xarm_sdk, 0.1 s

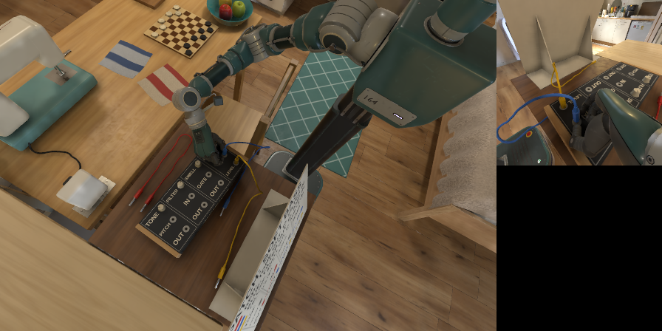R 327 -300 51, -31 50 -81, 85 52 0, 11, tips 18 28 107, 17 65 108, 7 44 74, -10 41 65, -22 40 58. Base. Camera 617 -125 796, -38 -10 -92, -55 83 13
arm.set_servo_cartesian([326.6, -300.0, 51.2, -179.9, -35.6, 121.5])
arm.set_gripper_position(99)
arm.move_thumb(17.5, 28.0, 106.9)
arm.move_index(17.4, 64.8, 108.1)
arm.move_middle(6.6, 43.8, 73.8)
arm.move_ring(-9.7, 40.7, 65.1)
arm.move_little(-21.6, 39.8, 58.4)
base.move(0.0, 0.0, 0.0)

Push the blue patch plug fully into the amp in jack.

arm.set_servo_cartesian([326.3, -299.9, 57.7, -180.0, -35.6, 121.6])
arm.set_gripper_position(94)
arm.move_index(17.2, 64.8, 108.1)
arm.move_middle(6.6, 43.9, 74.1)
arm.move_ring(-9.7, 39.7, 66.6)
arm.move_little(-21.3, 39.8, 58.3)
base.move(0.1, -0.1, 0.0)
